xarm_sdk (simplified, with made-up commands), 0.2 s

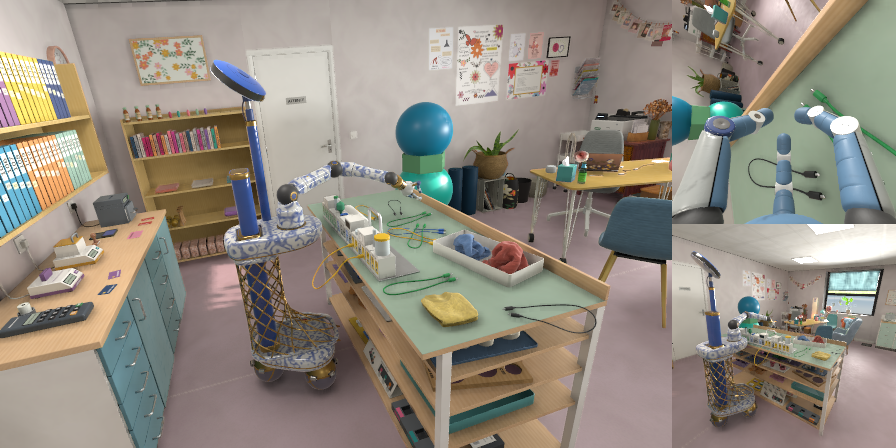R 842 67 1001, 78 24 -58, -55 -17 -82, 30, tips 0 -22 146, 20 11 147, -20 12 147. Base. Camera -121 -1830 1660, 21 91 -36, 96 -26 -8
arm.set_servo_cartesian([841.6, 67.2, 1000.8, -125.1, -0.2, -72.8])
arm.set_gripper_position(178)
arm.move_thumb(0.0, -22.5, 146.4)
arm.move_index(19.9, 11.1, 146.6)
arm.move_middle(-20.3, 11.6, 146.6)
base.move(0.0, 0.0, 0.0)

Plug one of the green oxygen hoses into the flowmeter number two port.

arm.set_servo_cartesian([842.6, 70.2, 946.7, -125.1, -0.2, -72.4])
arm.set_gripper_position(180)
arm.move_thumb(0.0, -23.0, 146.6)
arm.move_index(19.9, 11.0, 146.6)
arm.move_middle(-20.1, 11.4, 146.5)
